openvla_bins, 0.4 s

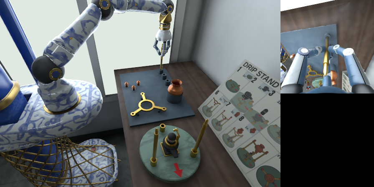R 133 -241 949, 1 76 65, 89 28 -34, 7, tips 0 -13 144, 9 5 143, -10 6 143. Base. Camera 574, -1 -77 -64

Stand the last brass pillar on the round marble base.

128 123 124 128 128 128 15 128 134 124 122 124 123 135 124 122 128 128 128
